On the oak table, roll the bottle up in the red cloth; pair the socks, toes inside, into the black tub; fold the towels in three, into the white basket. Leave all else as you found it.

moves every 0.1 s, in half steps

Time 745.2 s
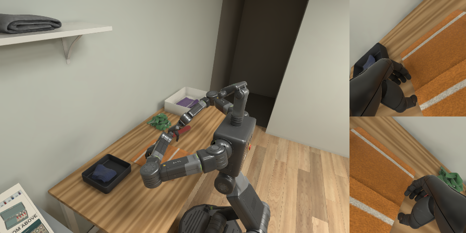C530 R510737571510599495413511548042t515518625i521575626m504575625r488575621l473577609e583666614 L479737515510599495587489452039t515480624i521426625m504425625r487424622l472422609e483684426

L500496500
hold
hold
R482504510500500502500 L482504510500500502500
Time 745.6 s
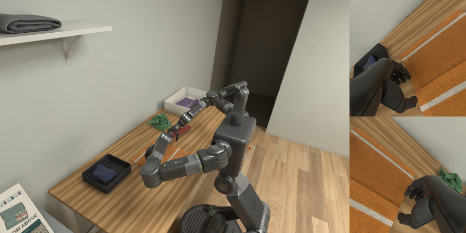C530 R510736571509599495413510548042t515518625i521575626m504575625r488575621l473577609e583666614 L479737515509599495587489452041t515481624i521425625m504425625r487424622l472422609e483684426

R459508523502500504500 L458508521502500504500
R437512535504500506500 L437512533504500506500
R425514542504500508500 L425514540504500508500
R419516546504500510500e468510483 L419516544504500510500e495504538
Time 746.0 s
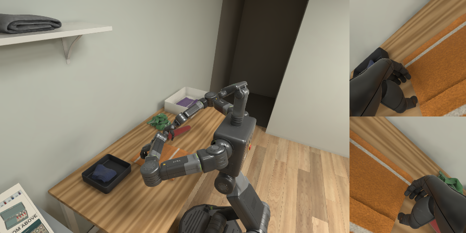C530 R499739577506600497413507549042t515518625i521575626m504575625r488575621l473577609e580668612 L468739520506600496587493451041t515481624i521425625m504425625r487424622l472423609e483685430

R419518546504500510500 L417516544504500510500e497506540
R425520542504500508500 L421518542506500508500e497506540
R431524538504500508500 L431524538506500508500e501512540
R439534533504500508500 L439536533504500508500e503516540
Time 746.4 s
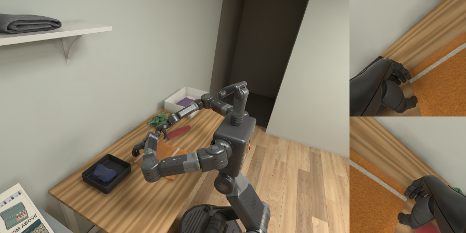C530 R484743585501600499413502549042t515518625i521575626m504575625r488575621l473577609e573670608 L452743529502600499587498451041t515481624i521425625m504425625r487424622l472423609e482686438

R447544529504500508500 L447546529504498508500
R459552523 L459552523
R468552519502500504500 L468552517502500504500
R484542510502500504500 L484542510
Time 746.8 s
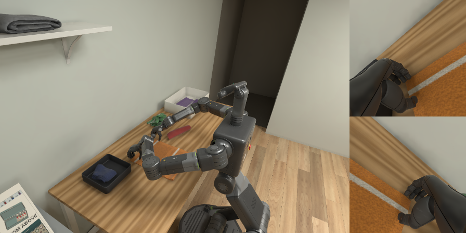C530 R474753591498600501413498548042t515518625i521575626m504575625r488575621l473577609e567677604 L443753534498600501588502452041t515481624i521425625m504425625r487424622l472423609e483691445

R496532502 L494530502
R502522500 L502520500502500502500
R500514500 L502514498
R500508500 L502508500
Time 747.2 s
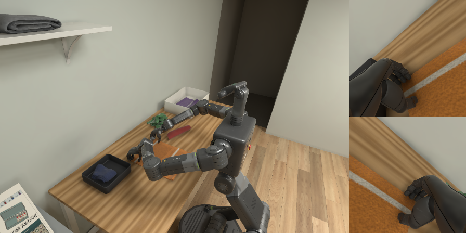C530 R473758591497600502413497548042t515518625i521575626m504575625r488575621l473577609e566680602 L442758535497600502587503451041t515481624i521425625m504425625r487424622l472423609e484694446

hold
hold
Rt500503500i500498500m500498500r500498500l500498500 Lt501498500i500502500m500502500r500502500l500502500
Rt501508499i500495499r500493500l500493500 Lt501490499i500505500r500506500l500506500
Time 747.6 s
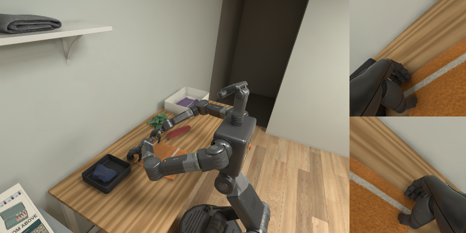C530 R473758591497600501413497548041t514518625i521574626m504574625r488574621l473576609e566680602 L442758535497600502587503451040t514481624i521426625m504426625r487425622l472424609e485694446

Rt501515497i500491498m500496499 Lt502477495i500511498m500506499
Rt502519496i500490498m500495499r500494500l500494500 Lt503469491i500515496m500508498r500505500
Rt502516497i500492499m500495499 Lt503477493i500512497m500508498r500504500l501504500
Rt501508498r500497500l500497500 L502502498t501493499i500506500r500505500l500505500
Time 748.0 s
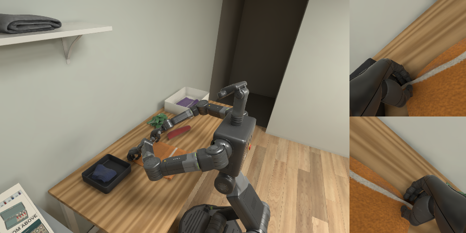C530 R473758591497600502412497548016t516536621i521564624m504568624r488567621l473569609e566681602 L442759535497600502587503451005t517456618i521438623m504434623r487432622l472430609e485694447

Rt500501500i500498500m500498500r500496500l500496500 Lt500505503i500501501m500502501r500505500l500506500
R506500498t499497501m500498500r500496500l500496500 Lt499507503i500500501r500505500l500505500
Rt499495502i500501501m500499501r500497500l500496500 Lt499508503m500502501r500505500l500505500
Rt499494502r500498500 Lt499507503i500499501m500501501
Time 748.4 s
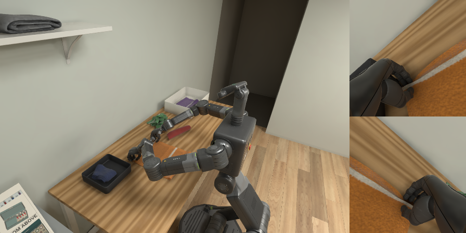C530 R473758591497600502413496548016t516534622i521563624m504567625r488563621l472565609e566681602 L442758535497600502587504451010t516462621i521439624m504435624r487438622l472436609e485694446

Rr500498500 Lt499506503i500498501
Rt500495501i500502500m500501500r500501500l500501500 Lt500507502i500497501m500499501r500498500l500498500
Rt500493501i500505500m500502500r500505500l500505500 Lt500510502i500494501m500497501r500494500l500494500
Rt500492502i500506501m500503501r500508500l500508500 Lt500512502i500493501m500495501r500491500l500491500
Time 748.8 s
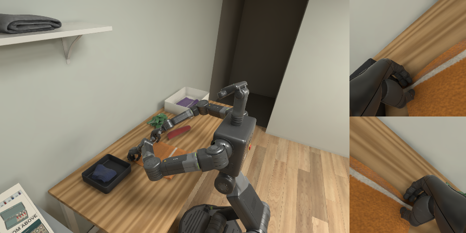C530 R473758591497600502413496548022t516530623i521566625m504568625r488565621l472567609e566681602 L442758535497600502587504451017t516467623i521435625m504435625r487436622l472434609e485694446

Ri500506501m500503501 Lt499511502i500494501
Rt499493502 Lt499510501i500495500m500495500
Rt499494501i500503500 Lt499510501i500496500m500496500
Rt499493501 Lt500509501
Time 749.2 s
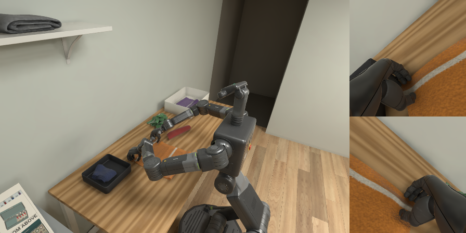C530 R473758591497600502413496548029t515526624i521570625m504570625r488570621l472572609e566680602 L442758535497600502587503451029t515474624i521429625m504430625r487430622l472428609e485694446

Rt499496501i500499500m500499500r500498500l500499500 Lt500504501i500501500m500501500r500501500l500501500
Rt500499500i501500500l500498500 Lt501493499i500504499r500504500l500504500
Rt501508498i500496499m500498499r500495500l500495500 Lt502479495i500511498m500506499
Rt501515496i500493498m500496498l500495500 Lt504467488i499516495m500509497
Rt502521494i499490498m500495498 Lt504467485i499517494m500510496r500502500l501502500
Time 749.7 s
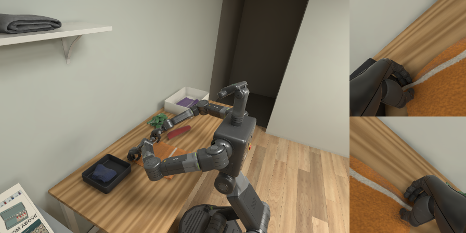C530 R473758591497600502413497548022t515531623i521567624m504568624r488566621l472568609e566681602 L442758535497600502587503451006t516457620i521439623m504435624r487434622l472432609e485694446

Rt503527489i499486496m500493498 Lt502482492i499511497m500508498r500504500l501504500
Rt503522490i499487496m500493498r500498500l500498500 Lt501491496i500508498m500503500r500504500
Rt501512495i500492497m500495499r500497500l500498500 Lt500498500i500505500m500501501r500504500l500504500
R502500500t500505499i500495499m500497500r500497500l500497500 Lt500501501i500504500m500500501r500503500l500503500
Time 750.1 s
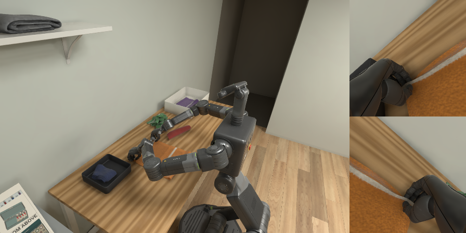C530 R473758591497600502413497548003t517544619i520562623m504563623r488564621l472565609e566681602 L442758535497600502587503451001t516455619i520438624m504439623r487438622l473436609e485694446

Rt500502500i500496500r500497500 Lt500503502i500503500
Rt499499501i500497500m500498500l500498500 Lt500505502i500502500m500499501r500501500l499500500
Rt500501500m500497500r500498500l500498500 Lt499509503i500500501m500499501r500498500l500498500
Ri500496499r500498500 Lt499511503i501499501r500497500l500497500
Rt500506499i500495499m500497500 Lt499508503i501499501m500500501r500499500l500499500
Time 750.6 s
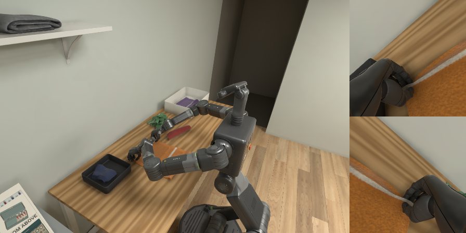C530 R473758591497600502413496548005t517542621i520561624m504562624r488560621l472562609e566681602 L442758535497600502587504451008t515462622i521439625m504438624r487438622l472436609e485694446

Rt501515493i500490496m501494498l500499500 Lt500501501i501500500r500504500l500504500
Rt502517492i500489496m501493498r500499500 Lt501491497i500505498m500502499
Rt501515494i500490497r500498500l500498500 Lt502483493i499510496m500505498r500504500l500504500
Rt501516493i500489497 Lt502482493i499510497
